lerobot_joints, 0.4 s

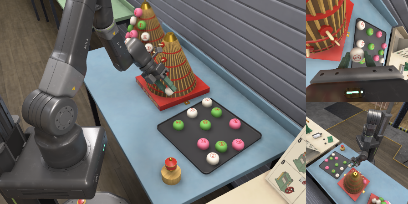R joints -62 49 112 -79 37 -101, 402 343 118, 60 -13 -79, 64 -51 58, 43. Torso joints 506. Base. Camera 434 -615 864, -8 76 -65, 100 6 -6
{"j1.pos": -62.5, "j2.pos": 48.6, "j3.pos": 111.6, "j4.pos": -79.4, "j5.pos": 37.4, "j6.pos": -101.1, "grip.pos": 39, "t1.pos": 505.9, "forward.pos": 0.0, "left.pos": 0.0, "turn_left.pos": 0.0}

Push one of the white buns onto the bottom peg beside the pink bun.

{"j1.pos": -78.4, "j2.pos": 54.0, "j3.pos": 115.4, "j4.pos": -99.3, "j5.pos": 52.1, "j6.pos": -85.2, "grip.pos": 31, "t1.pos": 505.9, "forward.pos": 0.1, "left.pos": 0.0, "turn_left.pos": 0.0}
